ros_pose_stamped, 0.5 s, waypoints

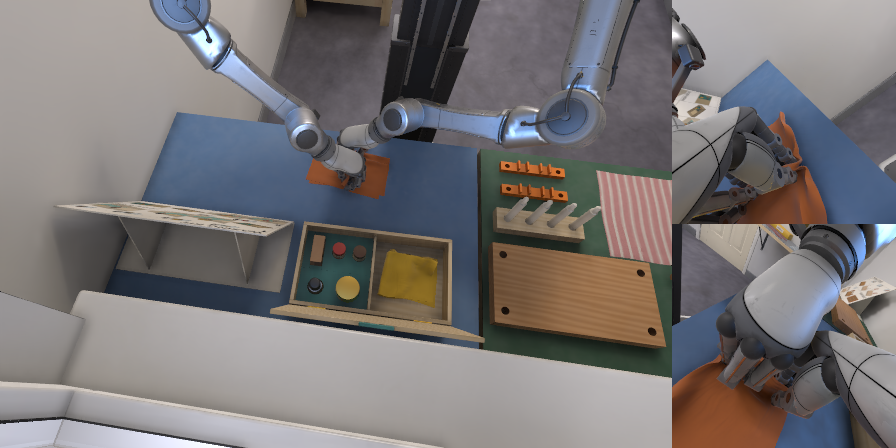R 388 -182 18, 0 0 -100, 2 100 0, 1, tips 16 38 135, 25 55 136, 7 56 135, -11 51 132. L 311 -181 18, 0 0 -100, 2 100 0, 1, tips 16 -37 135, 25 -53 135, 6 -56 136, -11 -52 132. Base. Camera 941 -139 926, -41 -6 -91, -15 99 1
right_pose: {position: {x: 0.3881, y: -0.1820, z: 0.0178}, orientation: {x: 0.011, y: 1.000, z: 0.001, w: 0.000}}
right_gripper: {position: 0.0011}
right_thumb: {thumb_x: 0.0164, thumb_y: 0.0378, thumb_z: 0.1348}
right_index: {index_x: 0.0251, index_y: 0.0547, index_z: 0.1359}
right_middle: {middle_x: 0.0066, middle_y: 0.0555, middle_z: 0.1354}
right_ring: {ring_x: -0.0113, ring_y: 0.0514, ring_z: 0.1318}
left_pose: {position: {x: 0.3112, y: -0.1815, z: 0.0178}, orientation: {x: 0.010, y: 1.000, z: 0.001, w: 0.001}}
left_gripper: {position: 0.0013}
left_thumb: {thumb_x: 0.0162, thumb_y: -0.0369, thumb_z: 0.1353}
left_index: {index_x: 0.0249, index_y: -0.0531, index_z: 0.1354}
left_middle: {middle_x: 0.0061, middle_y: -0.0557, middle_z: 0.1357}
left_ring: {ring_x: -0.0115, ring_y: -0.0521, ring_z: 0.1317}
base: {forward: 0.0000, left: 0.0000, turn_left: 0.000}

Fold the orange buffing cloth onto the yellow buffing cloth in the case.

right_pose: {position: {x: 0.3884, y: -0.1839, z: 0.0638}, orientation: {x: 0.012, y: 1.000, z: 0.002, w: 0.000}}
right_gripper: {position: 0.0000}
right_thumb: {thumb_x: 0.0179, thumb_y: 0.0526, thumb_z: 0.1309}
right_index: {index_x: 0.0233, index_y: 0.0474, index_z: 0.1331}
right_middle: {middle_x: 0.0062, middle_y: 0.0510, middle_z: 0.1333}
right_ring: {ring_x: -0.0113, ring_y: 0.0513, ring_z: 0.1318}
left_pose: {position: {x: 0.3112, y: -0.1815, z: 0.0638}, orientation: {x: 0.008, y: 1.000, z: 0.002, w: 0.000}}
left_gripper: {position: 0.0000}
left_thumb: {thumb_x: 0.0182, thumb_y: -0.0526, thumb_z: 0.1305}
left_index: {index_x: 0.0228, index_y: -0.0451, index_z: 0.1324}
left_middle: {middle_x: 0.0059, middle_y: -0.0508, middle_z: 0.1333}
left_ring: {ring_x: -0.0114, ring_y: -0.0512, ring_z: 0.1308}
base: {forward: 0.0003, left: -0.0001, turn_left: 0.000}
